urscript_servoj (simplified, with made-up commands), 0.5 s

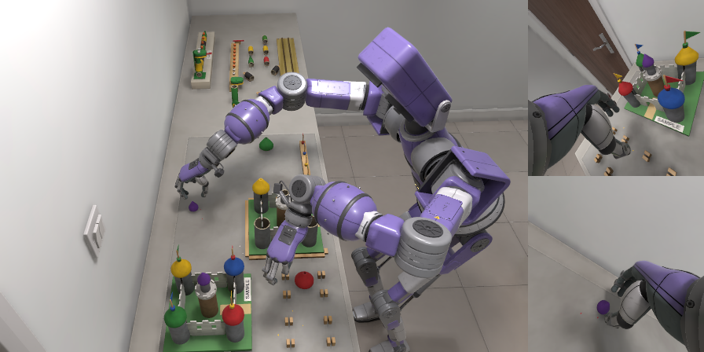R joints 124 25 -110 62 -110 56 -118, 719 -179 925, -1 -1 -100, 97 -26 -1, 41, tips 15 19 124, 24 75 125, 6 75 125, -10 40 66. L joints 143 45 -110 111 69 -94 108, 540 221 1019, 0 0 -100, -70 -71 0, 63, tips 15 -8 125, 24 -86 126, 6 -86 125, -10 -40 66. Torso joints 398. Base. Camera 715 859 1976, -15 -70 -69, -97 23 -2
right: servoj([2.1702, 0.4385, -1.9134, 1.0749, -1.9223, 0.9855, -2.0528])
right: rq_move(146)
right: set_thumb([0.015, 0.019, 0.124])
right: set_index([0.024, 0.075, 0.125])
right: set_middle([0.006, 0.075, 0.125])
right: set_ring([-0.010, 0.040, 0.066])
left: servoj([2.4904, 0.7902, -1.9179, 1.9346, 1.2127, -1.6345, 1.8880])
left: rq_move(87)
left: set_thumb([0.015, -0.008, 0.125])
left: set_index([0.024, -0.086, 0.126])
left: set_middle([0.006, -0.086, 0.125])
left: set_ring([-0.010, -0.040, 0.066])
set_torso([0.398])
set_base([0.000, 0.000, 0.0000])

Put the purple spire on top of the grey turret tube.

right: servoj([2.1259, 0.4079, -1.9118, 0.9920, -1.9250, 0.9390, -2.0811])
right: rq_move(145)
right: set_ring([-0.010, 0.040, 0.065])
left: set_middle([0.006, -0.085, 0.125])
